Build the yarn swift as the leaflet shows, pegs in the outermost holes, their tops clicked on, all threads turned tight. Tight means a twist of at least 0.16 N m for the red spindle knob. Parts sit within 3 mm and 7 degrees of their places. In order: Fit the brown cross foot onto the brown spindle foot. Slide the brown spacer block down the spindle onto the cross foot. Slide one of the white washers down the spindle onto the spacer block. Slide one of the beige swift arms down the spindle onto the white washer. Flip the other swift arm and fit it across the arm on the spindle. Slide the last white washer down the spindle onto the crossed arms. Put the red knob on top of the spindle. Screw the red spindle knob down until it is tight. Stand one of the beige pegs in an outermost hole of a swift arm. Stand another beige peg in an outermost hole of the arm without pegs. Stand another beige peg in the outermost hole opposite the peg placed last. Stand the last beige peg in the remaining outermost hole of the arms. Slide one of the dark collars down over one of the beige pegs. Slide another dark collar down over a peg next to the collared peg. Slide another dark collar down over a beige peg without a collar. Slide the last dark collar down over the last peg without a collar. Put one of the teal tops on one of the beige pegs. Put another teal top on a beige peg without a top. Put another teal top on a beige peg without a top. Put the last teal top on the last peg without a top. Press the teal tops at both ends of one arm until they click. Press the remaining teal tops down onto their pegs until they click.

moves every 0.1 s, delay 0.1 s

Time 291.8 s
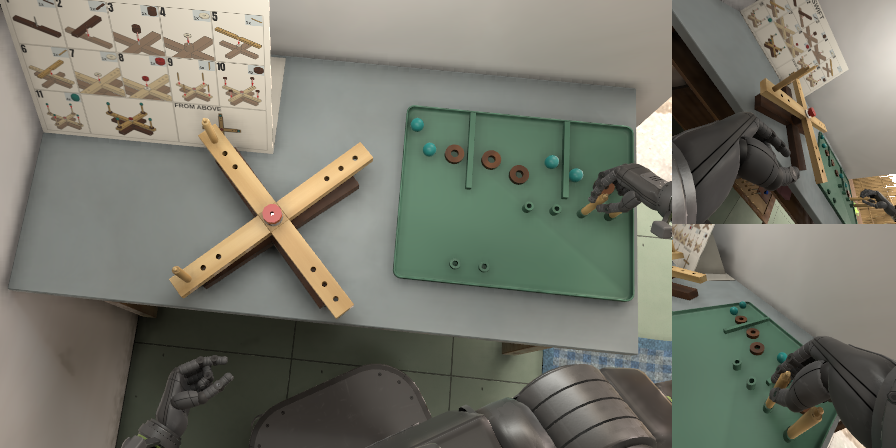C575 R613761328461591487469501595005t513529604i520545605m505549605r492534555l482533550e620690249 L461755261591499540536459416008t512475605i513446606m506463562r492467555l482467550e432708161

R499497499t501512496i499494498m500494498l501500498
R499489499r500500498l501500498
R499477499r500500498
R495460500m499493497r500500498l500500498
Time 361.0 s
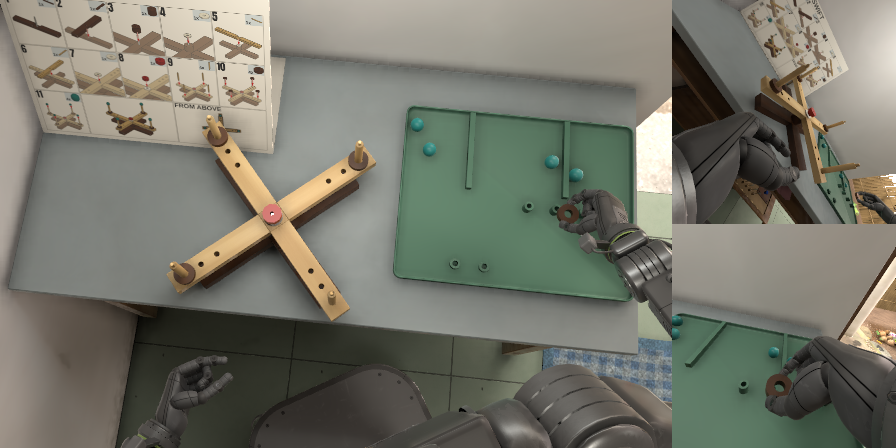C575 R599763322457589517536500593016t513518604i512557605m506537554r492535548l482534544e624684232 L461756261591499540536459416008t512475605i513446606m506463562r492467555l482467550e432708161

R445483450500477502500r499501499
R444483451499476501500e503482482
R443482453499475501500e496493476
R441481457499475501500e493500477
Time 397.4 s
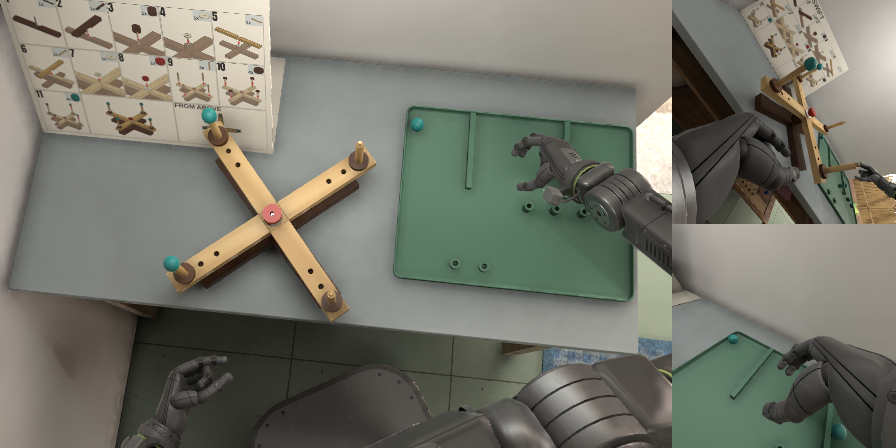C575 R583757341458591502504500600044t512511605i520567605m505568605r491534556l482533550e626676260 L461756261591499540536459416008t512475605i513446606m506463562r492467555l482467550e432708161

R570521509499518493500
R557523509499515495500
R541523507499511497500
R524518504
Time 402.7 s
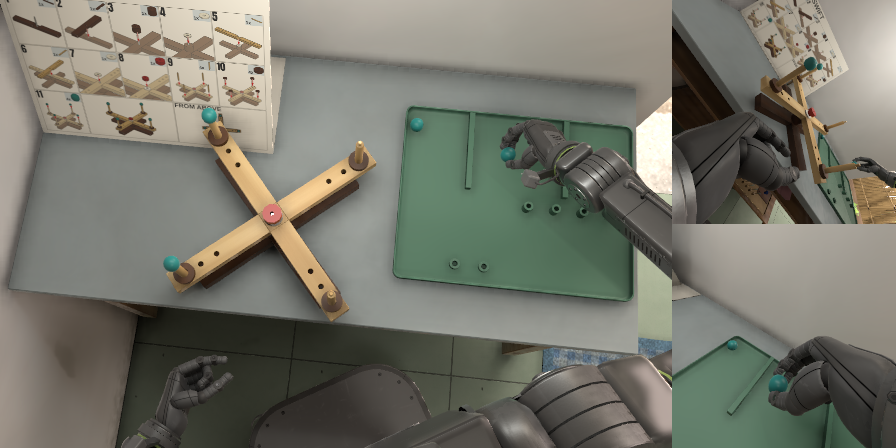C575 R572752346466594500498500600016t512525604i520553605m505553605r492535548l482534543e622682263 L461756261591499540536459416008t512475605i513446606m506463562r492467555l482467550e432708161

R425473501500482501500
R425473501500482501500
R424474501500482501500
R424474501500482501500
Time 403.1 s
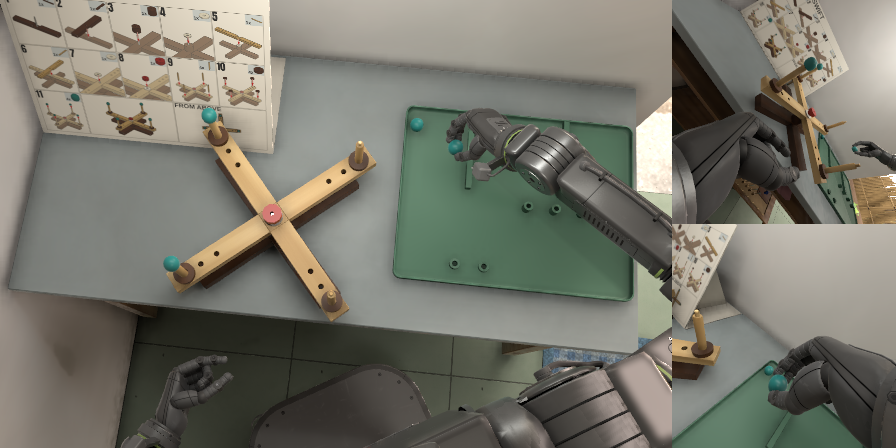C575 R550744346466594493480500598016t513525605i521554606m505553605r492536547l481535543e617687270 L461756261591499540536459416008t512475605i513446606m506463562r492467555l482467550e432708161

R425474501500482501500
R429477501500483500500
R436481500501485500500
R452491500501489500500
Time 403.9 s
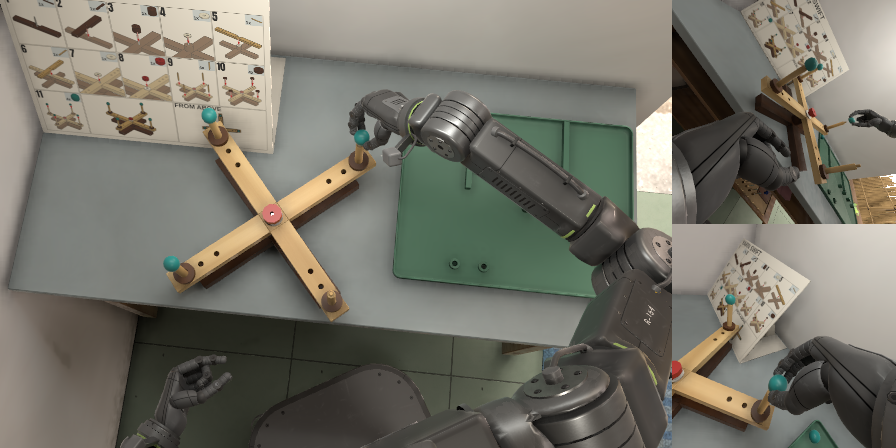C575 R515735347469594484453499588016t513525605i521554606m505553605r492536547l481535542e597698285 L461756261591499540536459416008t512475605i513446606m506463562r492467555l482467550e432708161

hold
hold
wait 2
R502500499
hold
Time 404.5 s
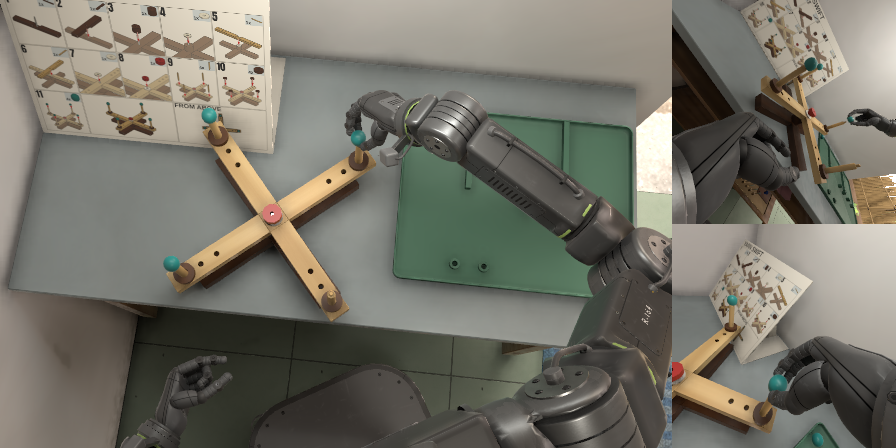C575 R514736347469594484452499588016t513525605i521554606m505553605r492536547l481535542e597698285 L461756261591499540536459416008t512475605i513446606m506463562r492467555l482467550e432708161

hold
hold
hold
R501501499
R502503499
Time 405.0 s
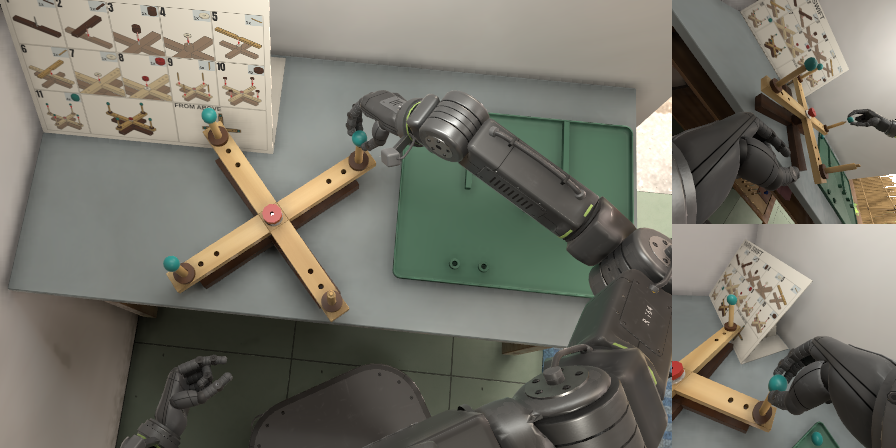C575 R514736347469594484452499588016t513525605i521554606m505553605r492536547l481535542e597698285 L461756261591499540536459416008t512475605i513446606m506463562r492467555l482467550e432708161

R502505499
R502507499
R501508499
R501507499
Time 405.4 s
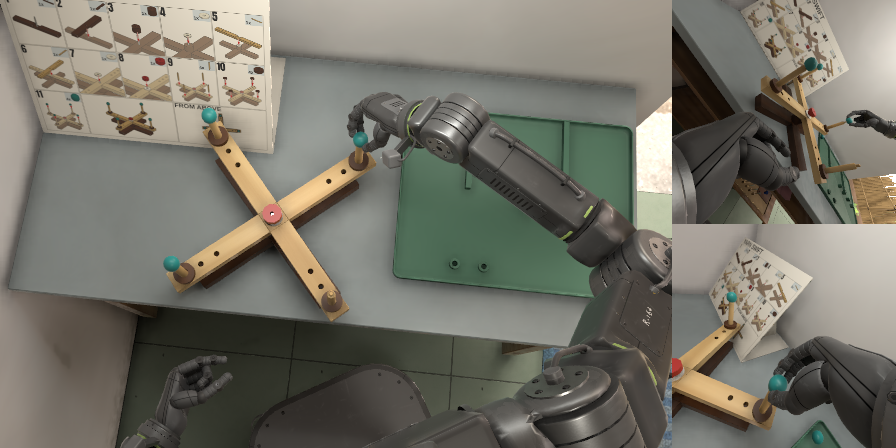C575 R515738347469594484452499588016t513525605i521554606m505553605r492536547l481535542e597698285 L461756261591499540536459416008t512475605i513446606m506463562r492467555l482467550e432708161

hold
hold
hold
hold
Rt502511497i498493498m500496498
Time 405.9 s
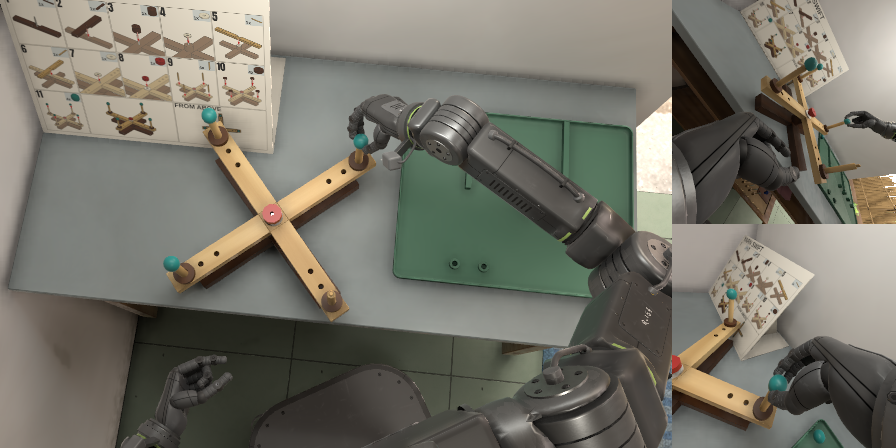C575 R515739347469594484452499588016t513525605i521554606m505553605r492536547l481535542e597699284 L461756261591499540536459416008t512475605i513446606m506463562r492467555l482467550e432708161

Rt501504499i499498499m500499499
Rt500499500i500501500m500501500
Rt500499500m500501500
Rt500498500i500502500m500502500
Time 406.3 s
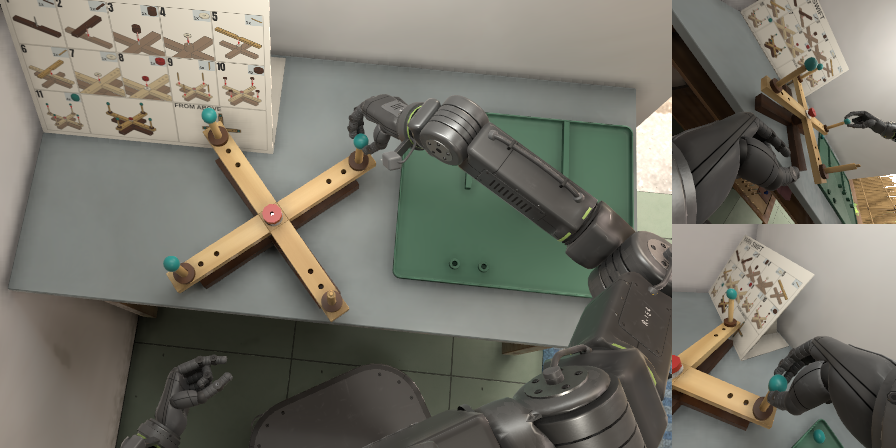C575 R515739347469594484452499588018t513524605i520555606m506554605r492536547l481535542e597699284 L461756261591499540536459416008t512475605i513446606m506463562r492467555l482467550e432708161

Rt500498500i500502500m500503500
Rt500495500i500506500m500506500r500500501l500499501
Rt500490500i500510500m500511501r500498503
Rt500490500i500510500r500499505l501498504
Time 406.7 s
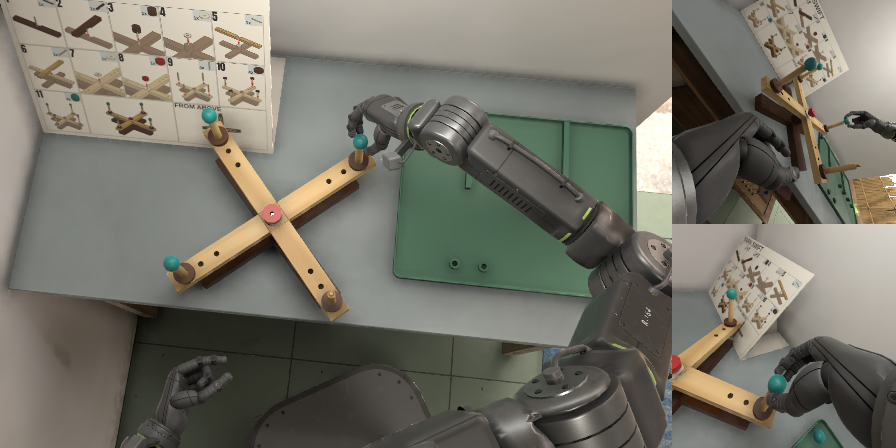C575 R515739347469594484452499588024t513521605i520558606m506558605r492536547l481535543e597699284 L461756261591499540536459416008t512475605i513446606m506463562r492467555l482467550e432708161

Rm500506500r500499503
Rr500500502l501499505
Rr500500502
Rl500500503
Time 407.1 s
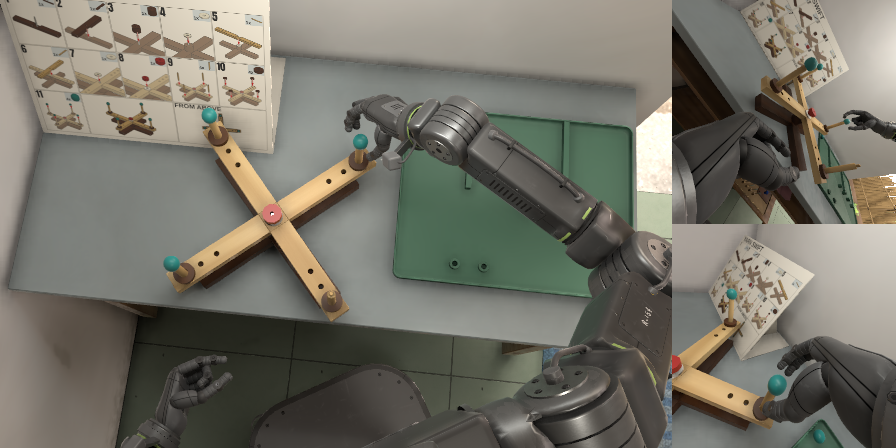C575 R515739347469594484452499588043t513511605i520567606m506567605r492534552l482533547e597699284 L461756261591499540536459416008t512475605i513446606m506463562r492467555l482467550e432708161

Rr500500502
R500497499r500500502
R500486499
R502476500501502500500
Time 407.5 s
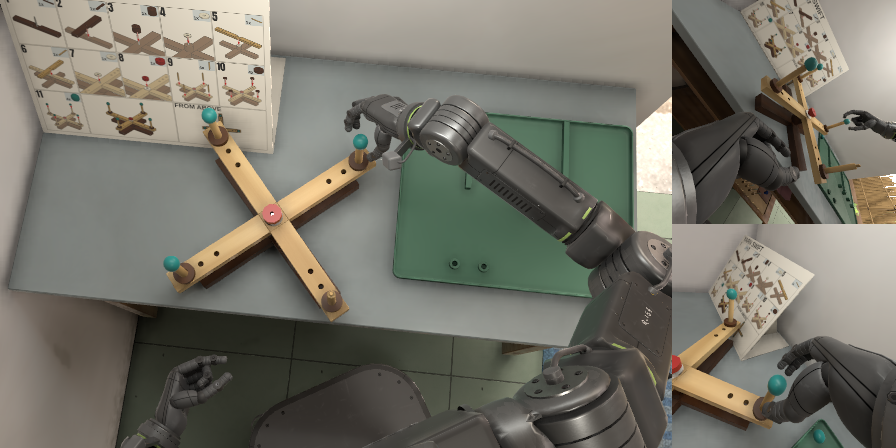C575 R515739347469594484452499588044t513511605i520568606m506567605r492534555l482533550e597699284 L461756261591499540536459416008t512475605i513446606m506463562r492467555l482467550e432708161

R511480507503508501500r500500501
R521492514505514502500
R528512520506520502500
R532527523508523502500
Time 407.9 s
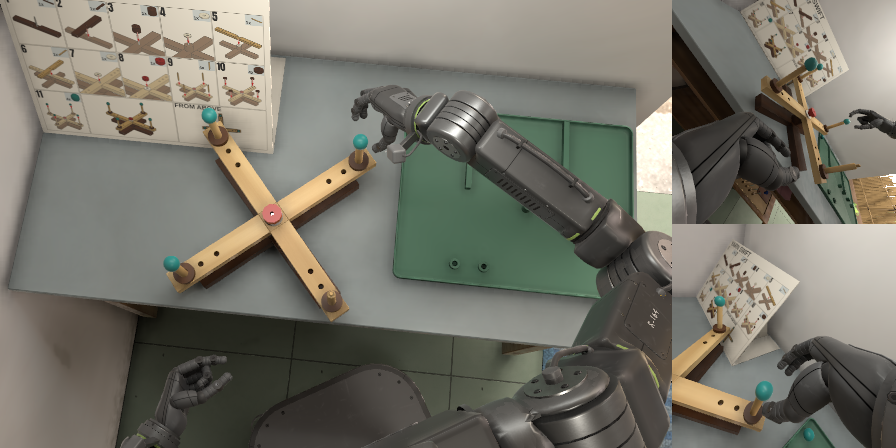C575 R518734349467594489460496592044t513511605i520568606m506567605r492534556l482533550e599697284 L461756261591499540536459416008t512475605i513446606m506463562r492467555l482467550e432708161

R533538524508525502500
R534543524509525502500
R534546524509525501500
R534547525509525500500
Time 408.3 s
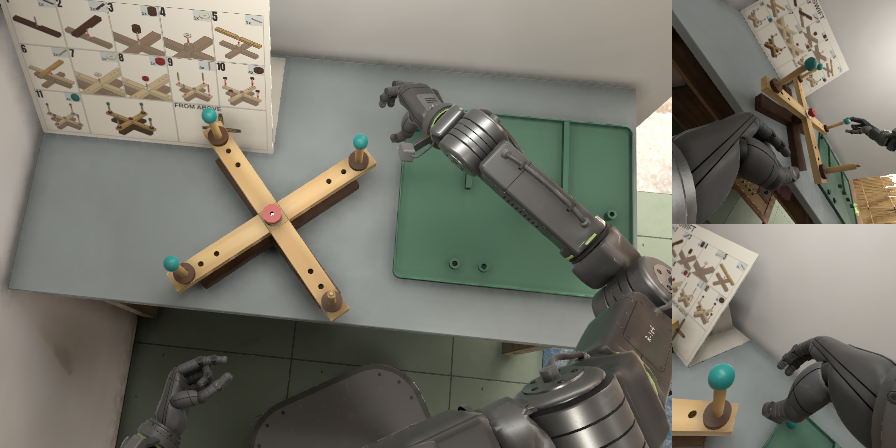C575 R528745358463593506485488598044t513511605i520568606m506567605r492534556l482533550e599702277 L461756261591499540536459416008t512475605i513446606m506463562r492467555l482467550e432708161

R533548524509525499500
R532548523509524498500
R525545517507520498500
R518539511505514498500
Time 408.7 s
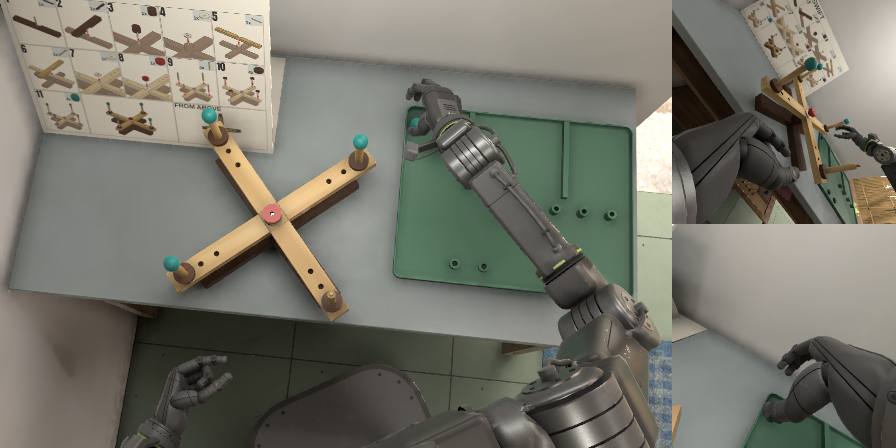C575 R539759367467592523510479597044t513511605i520568606m506567605r492534556l482533550e590712270 L461756261591499540536459416008t512475605i513446606m506463562r492467555l482467550e432708161

R510527505503509499500
hold
hold
hold
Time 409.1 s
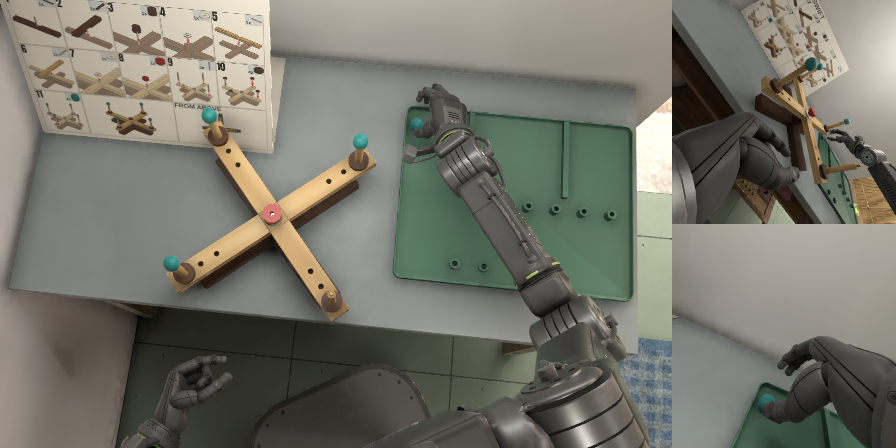C575 R542767369471591529519476595044t513511605i520568606m506567605r492534556l482533550e582717268 L461756261591499540536459416008t512475605i513446606m506463562r492467555l482467550e432708161

hold
hold
R499506499t500505500i500494500m500495500
R499513499
R499520499t500505500m500495500
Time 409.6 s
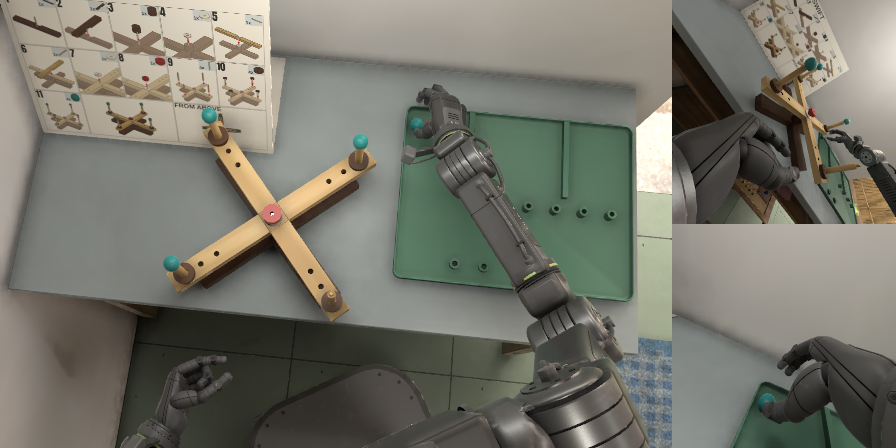C575 R542768369471591529520476595042t513512605i520566606m506566605r492534556l482533550e581717267 L461756261591499540536459416008t512475605i513446606m506463562r492467555l482467550e432708161

R499523500i499498500m500499500
R499522499t500507499i499495499m500497499r500500499l500500499
R500519499500500499500t500501500i500498500m500499500r499500500l501500500
Ri500501500l500500501
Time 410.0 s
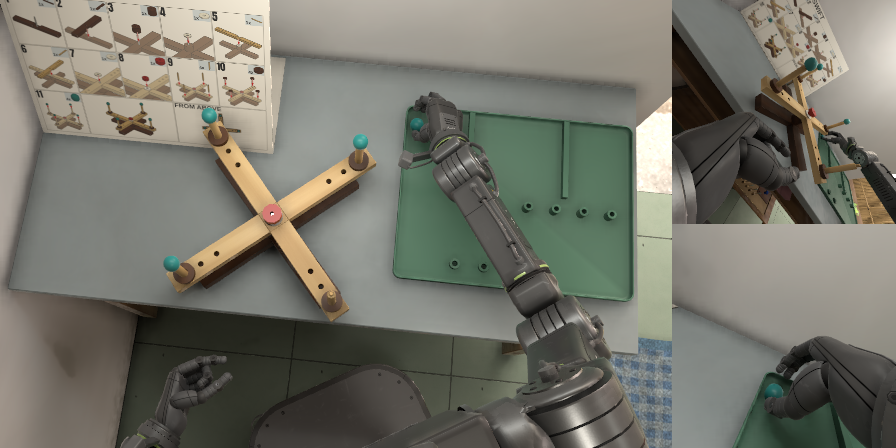C575 R542775369471591529520476595031t513517605i520561605m506562605r492534555l482533550e577718268 L461756261591499540536459416008t512475605i513446606m506463562r492467555l482467550e432708161

R500506499i500502500l500500501
hold
Rt499498500r501500500
hold
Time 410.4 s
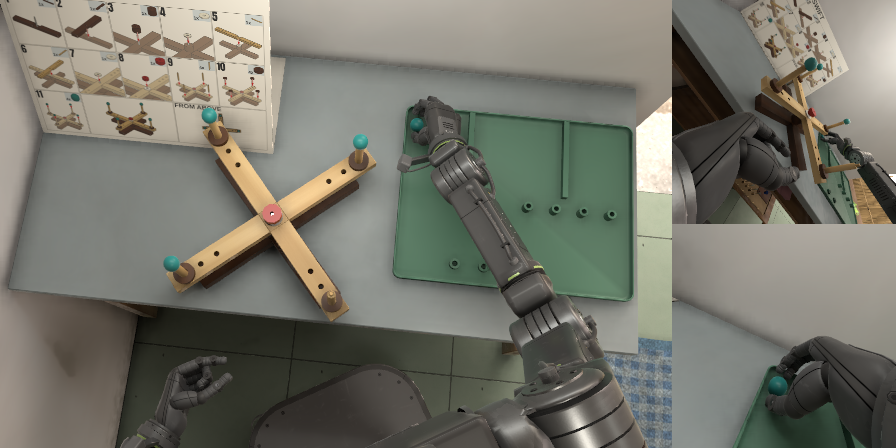C575 R542777369471591529519476595029t513519604i520561605m506561605r491534556l482533550e576718268 L461756261591499540536459416008t512475605i513446606m506463562r492467555l482467550e432708161

Rt499497500
Rt499501500i500498500m500498500
Rt499503500i500495500m500495500
hold
Ri500495500m500495500
Rt499502500i500495500m500495500
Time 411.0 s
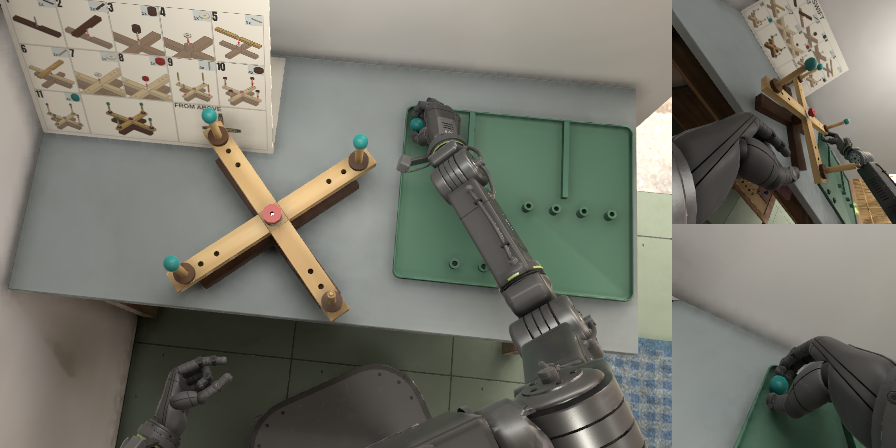C575 R541777369472591529519476595023t514522604i520557605m506557605r492534556l482533550e576718268 L461756261591499540536459416008t512475605i513446606m506463562r492467555l482467550e432708161

Rt499502501i500495500m500495500
Rt499498501i500499500m499500500
Rt500504499i500498499m500498499r500500499l500500499
Rt500510497i499496498m500496498r500500497l500500498
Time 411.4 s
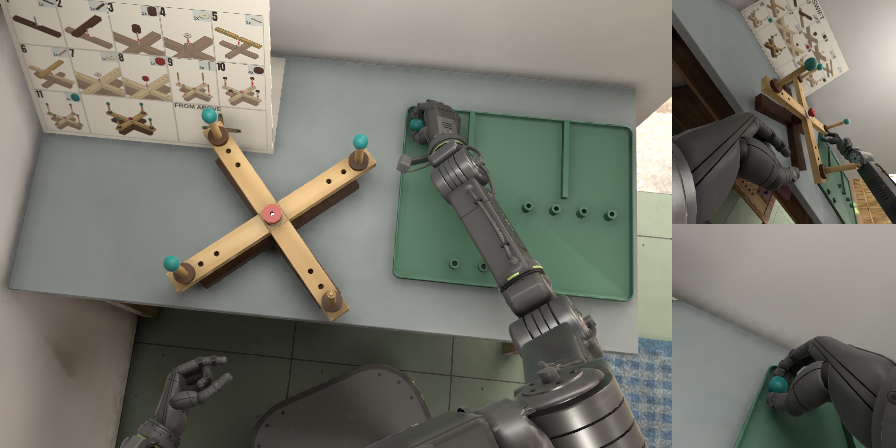C575 R541777369471591529519476595019t513522605i520554606m505554606r492534556l482533550e576718268 L461756261591499540536459416008t512475605i513446606m506463562r492467555l482467550e432708161

Rt500514496i499493498m500493497l501500498
R501499500l501500498
R500491499500499500500i499492498m499493497r500500498l501500498
R499481496501498500500r500500498l500500498
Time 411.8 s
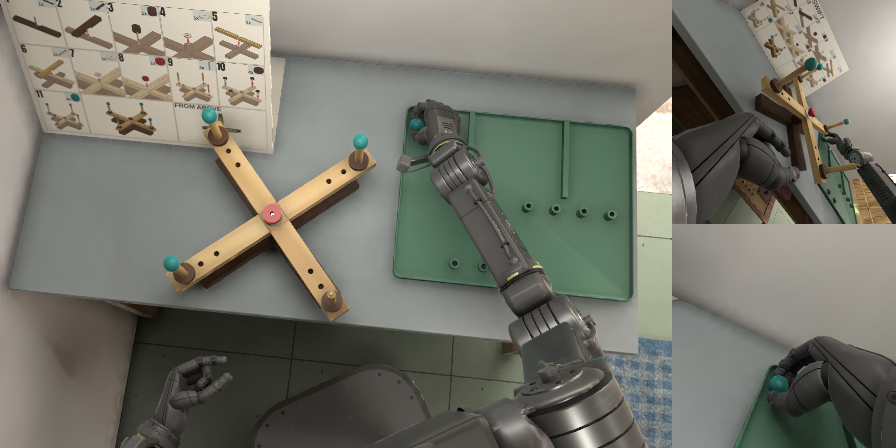C575 R541777369472591529519476595017t514524604i520554605m505554605r492534553l483533548e576718268 L461756261591499540536459416008t512475605i513446606m506463562r492467555l482467550e432708161

R494471485501492500500t500509498i499495499m500495499r500500498l500500498
R488466472501485500500t501509498r500500498l500500498
R483467460500479500500t501511497i499494498r500500498e552481490
R479470454499476500500t501512497m500494498r499500498l500500498e553476493
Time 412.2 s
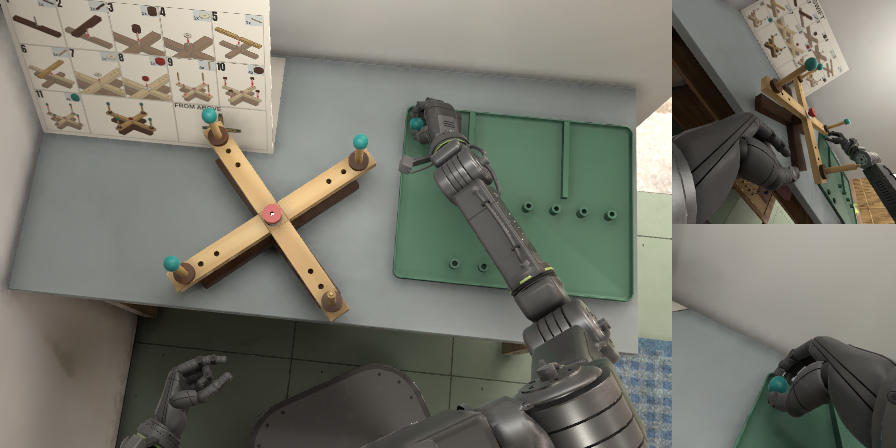C575 R540771366470591528514475596017t513523604i520553605m505553605r492534551l482533546e582717266 L461756261591499540536459416008t512475605i513446606m506463562r492467555l482467550e432708161

R477473451499474501500t501514496i499493498m500493497r499501498e551472498
R476476450499474501500l500501499e546470501
R476477450499473501500r500501499l500501499
R476477449499474501500t502514496r500501499
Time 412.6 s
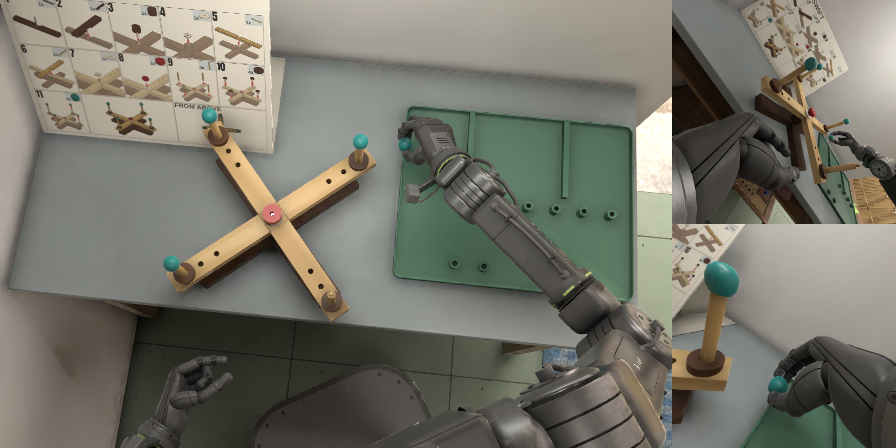C575 R534762352465591520489475596017t513523604i520553605m506553605r491534548l482533544e597710264 L461756261591499540536459416008t512475605i513446606m506463562r492467555l482467550e432708161

R477477450499473500500
R477477450499474500500
R477477450499473500500
R477476450499474501500
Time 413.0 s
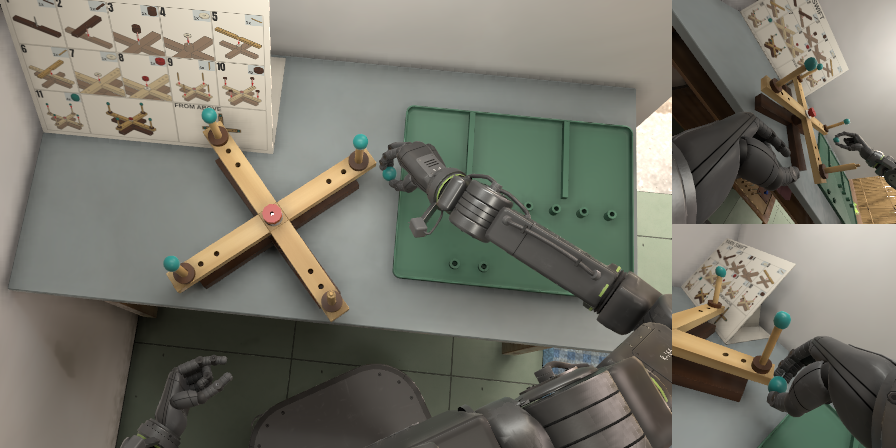C575 R526755337461592510464475590017t513523604i520553605m506553605r492535547l482534543e608701266 L461756261591499540536459416008t512475605i513446606m506463562r492467555l482467550e432708161

R477476451499474501500
R478476451499474501500
R478476451499473500500
R478476451499473500500
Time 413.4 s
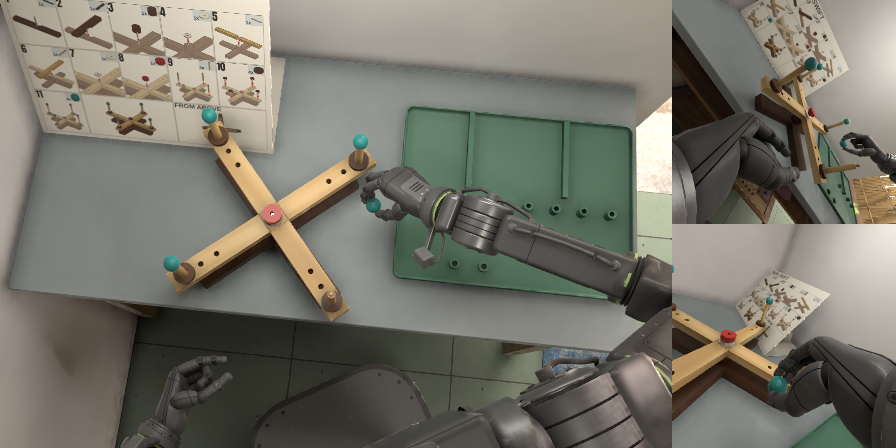C575 R519748322460591498441475577017t514523604i520553605m506553605r492535547l482534543e613691272 L461756261591499540536459416008t512475605i513446606m506463562r492467555l482467550e432708161

R478476451499474500500
R478477451499474500500
R477477451499474500500
R477478451499474500500
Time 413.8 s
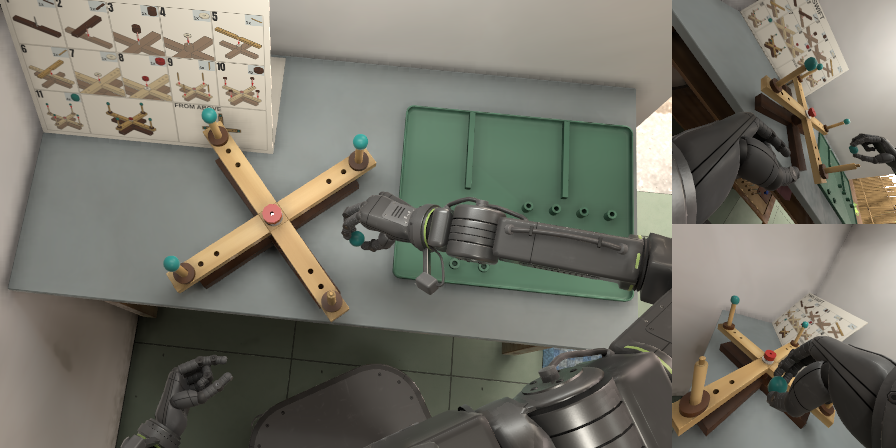C575 R512740307462592487422476558017t514523604i520553605m506553605r492535547l482534543e615683279 L461756261591499540536459416008t512475605i513446606m506463562r492467555l482467550e432708161

R478480454500476500500
R481485459500478500500
R486493470500484500500
R491501480499489501500
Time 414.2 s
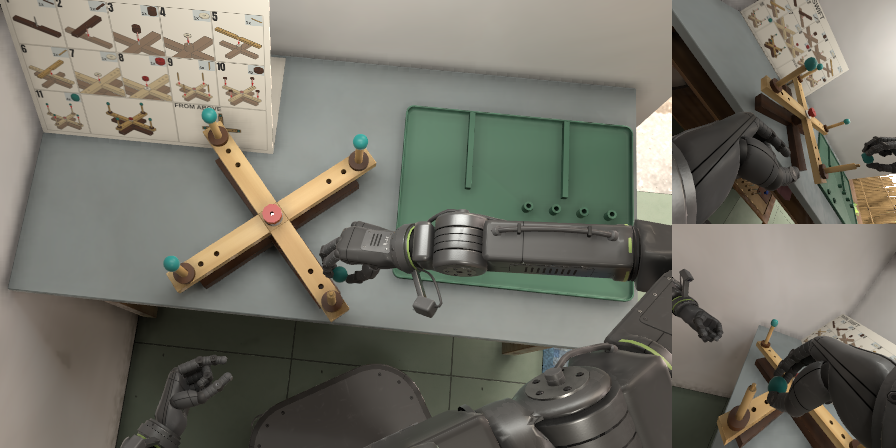C575 R505735293467592478410476536017t514523604i520553605m506553605r492535547l482534543e612681284 L461756261591499540536459416008t512475605i513446606m506463562r492467555l482467550e432708161

R495504489t501512496i499494498m499496498r500501499l500501499
Rt501510498i499496499m499497499
R499501498500499500500
hold
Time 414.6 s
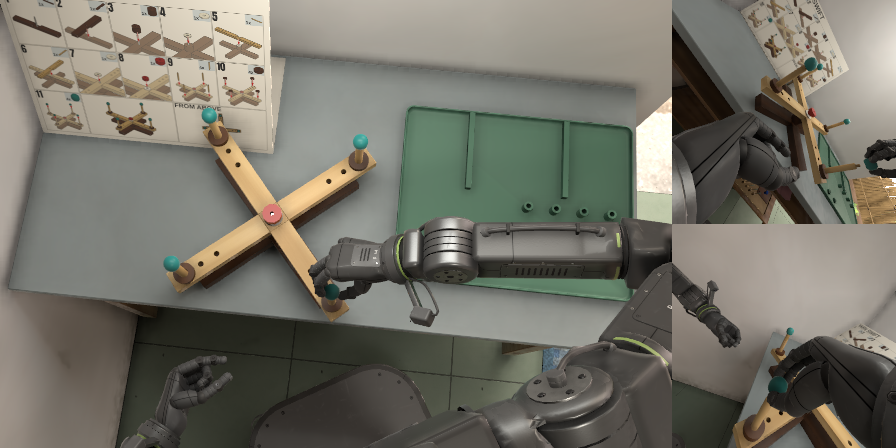C575 R503735288468591475407476528017t514523604i520553605m505553605r492536547l482535543e610683286 L461756261591499540536459416008t512475605i513446606m506463562r492467555l482467550e432708161

Ri500495498
hold
R500500499
R500502500
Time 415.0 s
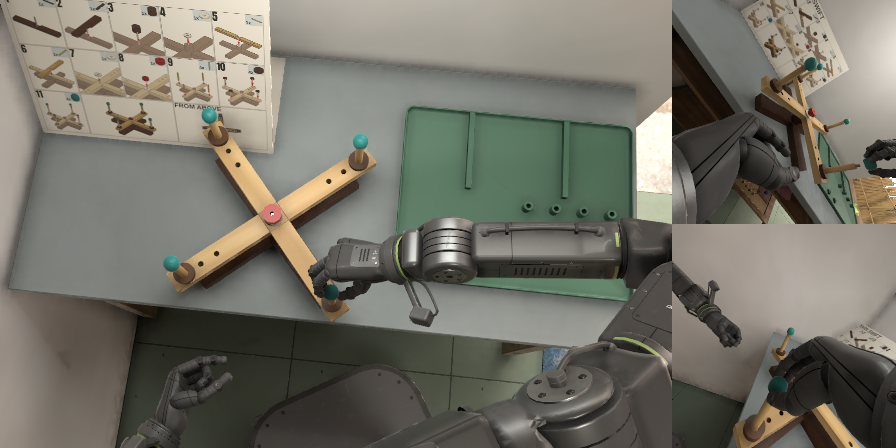C575 R503735288469591475407476528017t514523604i520553605m505553605r492536547l482535542e610683286 L461756261591499540536459416008t512475605i513446606m506463562r492467555l482467550e432708161

R500504500
R500507500
R500509499
R500509499
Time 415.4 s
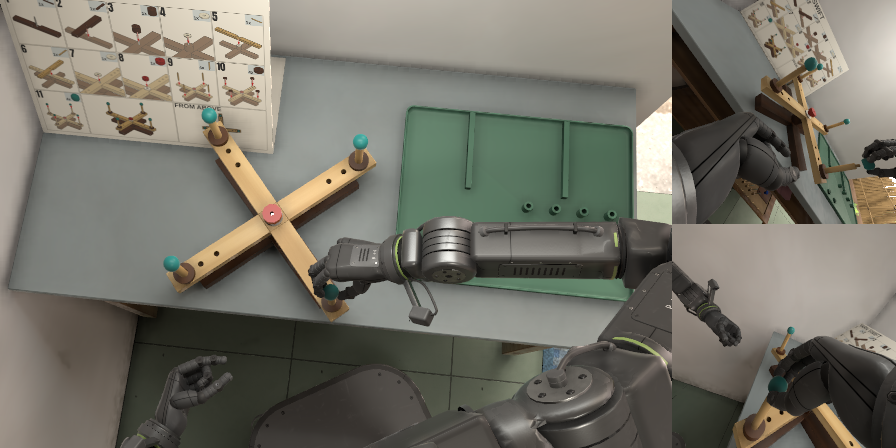C575 R503736288469591475407476528017t514524604i520553605m505553605r492536547l482535542e610683286 L461756261591499540536459416008t512475605i513446606m506463562r492467555l482467550e432708161

R501508499
hold
hold
hold
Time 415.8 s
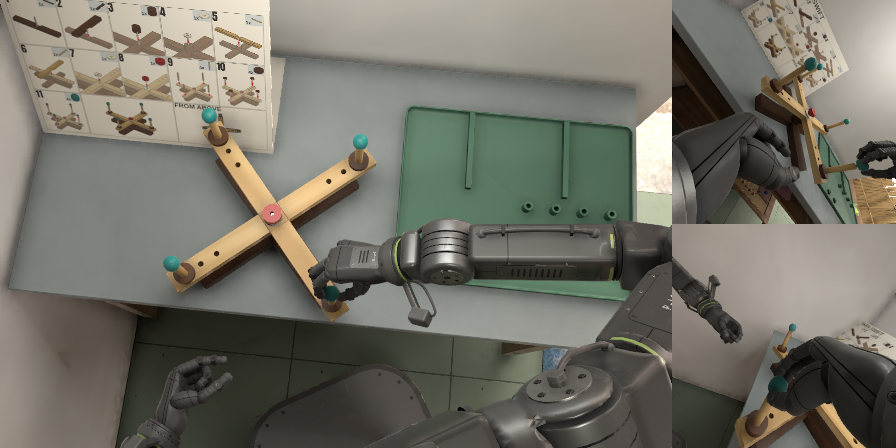C575 R503739288469591474407476528017t514524604i520553605m505553605r492536547l482535542e609684286 L461756261591499540536459416008t512475605i513446606m506463562r492467555l482467550e432708161

hold
Rt500510497 Lt500501500i500498500m500500501
Lt500508502i500489502m499500508
Lt500521501i503477501m498491527
Lt500529499i506472499m499466539
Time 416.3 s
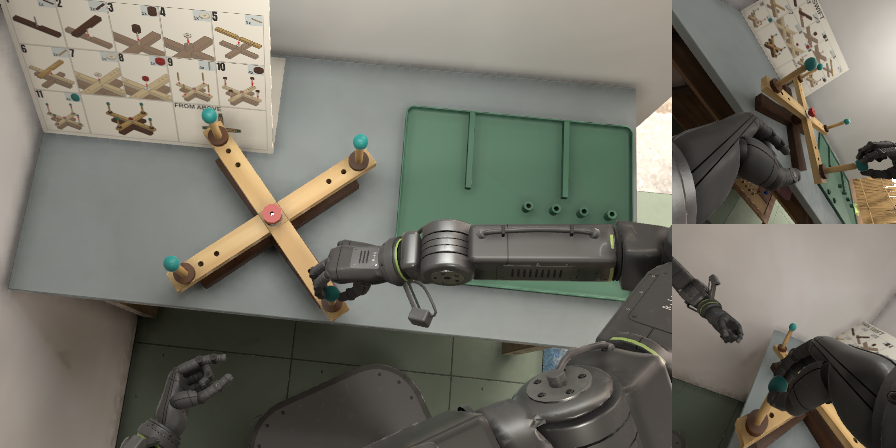C575 R503739288469591474407476528017t513524604i520553605m505553605r492536547l482535542e609684286 L461756261591499540536459416016t512480606i513439607m505463568r492467555l482467550e432708161

Lt500527497i506477497m500451532
Li505486497m501463514
Lm501479501
Lm501490499
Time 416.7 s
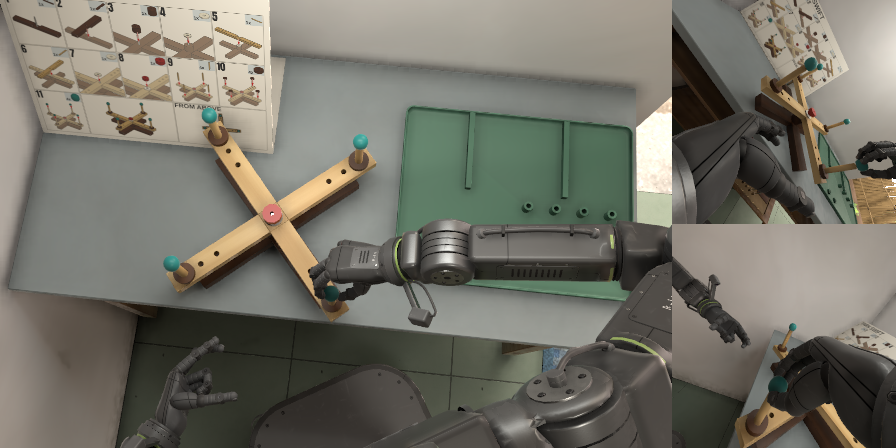C575 R503739288469591474407476528017t513524604i520553605m505553605r492536547l482535542e609684286 L461756261591499540536459416081t512509604i519412605m505418605r492467555l482467550e432708161

hold
Rt500506498i499497499m500498499 Lt500496501i500507501m500506500
Rt500501500i500499500m500499500 Li500508501m500506500
Rt500499500i500501500m500501500 Lt500493501i500507500m500506500
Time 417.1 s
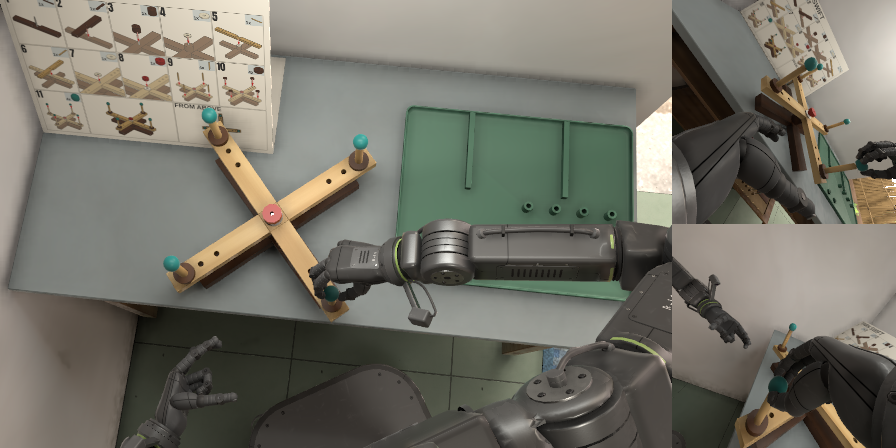C575 R503739288469591474407476528018t513523604i520553605m505554605r492536547l482535542e609684286 L461756261591499540536459416080t512508604i520415605m505415605r492467555l482467550e432708161

Rt500499500i500502500m500502500 Lt500494500i500505500m500506500
Rt500498500i500502500m500502500 Lt500495500i500505500
Rt500498500i500503500m500503500 Lt500496500i500506500m500506500
Rt500496500i500505500m500505500r500499502l500499502 Lt500495500i500505500m500505500
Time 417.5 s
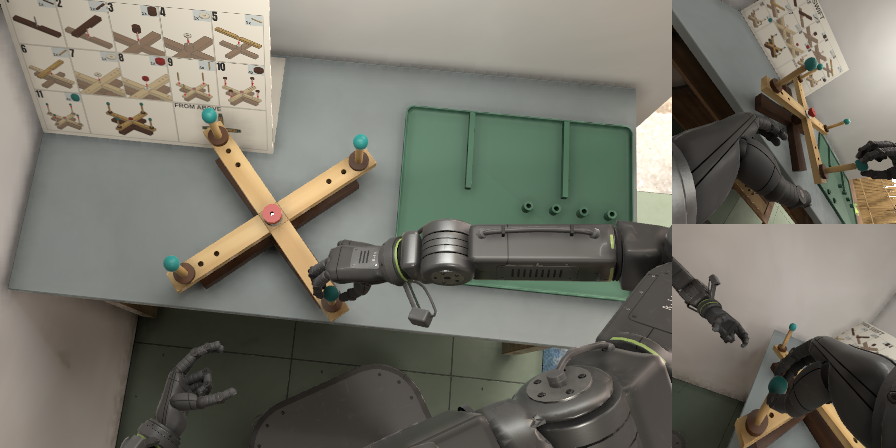C575 R503739288469591474407476528022t513521604i520556605m505556605r492536547l482535542e609684286 L461756261591499540536459416066t512501604i520423605m505422605r492467555l482467550e432708161

Rt500497500r500499503 Lt500495500i500506500m500505500
Rr500498506l501498505 Lt500495500i500506500m500505500
Rr500500504l501499503 Lt500495500i500506500m500505500
Rr500500502 Lt500495500i500505500m500505500
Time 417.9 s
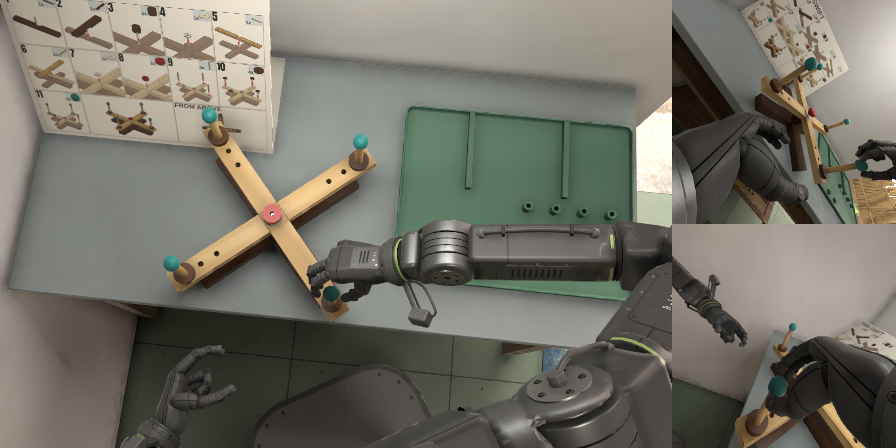C575 R503739288469591474407476528029t513518604i520560605m505560605r492534551l482533546e609684286 L461756261591499540536459416053t512495604i520430605m505428605r492467555l482467550e432708161

Rr500500502l500500501 Lt500495500i500505500m500505500
Rl500500501 Lt500495500i500505500m500505500
Rl500500501 Lt500495500i500505500m500505500
Rr500500502l500500501 Lt500496500i500505500m500505500
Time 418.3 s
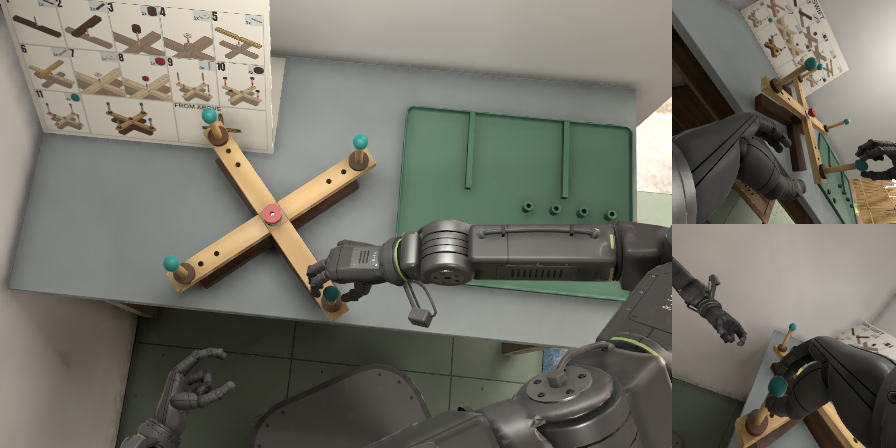C575 R503739288469591474407476528030t513518604i520560605m505560605r492534553l482533548e609684286 L461756261591499540536459416041t512489604i520437605m505435605r492467555l482467550e432708161

Rl500500501 Lt500496500i500505500m500504500
Rl500500501 Lt500496500i500505500m500504500
Rl500500501 Lt500496500i500505500m500504500
Lt500495500i500505500m500504500
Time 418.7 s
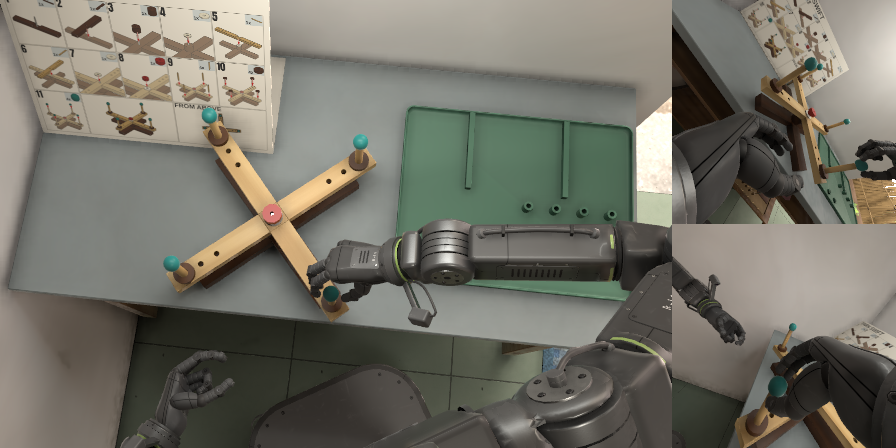C575 R503739288469591474407476528030t513518604i520560605m505560605r492534555l482533549e609684286 L461756261591499540536459416031t512485604i520443605m505440605r492467555l482467550e432708161

Lt500495500i500505500m500504500
Rl501500501 Lt500495500i500505500m500504500
Lt500495500i500505500m500504500
Lt500495500i500505500m500504500
